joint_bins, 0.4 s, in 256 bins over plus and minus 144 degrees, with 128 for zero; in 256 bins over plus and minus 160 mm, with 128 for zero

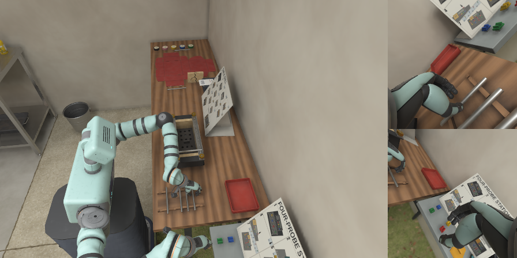R joints 90 108 -62 115 121 -71 37, 489 -354 1050, 0 0 -100, 96 28 0, 33, tips 13 17 105, 20 62 105, 5 62 106. L joints 114 32 -93 105 89 -91 132, 507 -42 901, 0 0 -100, -100 0 0, 20, tips 13 -23 104, 18 -56 105, 3 -55 105. Torso joints 173. Base. Camera 430 -666 2026, 9 69 -72, 99 -13 0

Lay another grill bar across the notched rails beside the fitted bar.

128 128 128 128 128 128 128 102 128 128 128 128 128 128 128 128 128 127 127 127 128 126 128 129 34 128 124 128 128 131 128 128 129 128 128 128 128 128
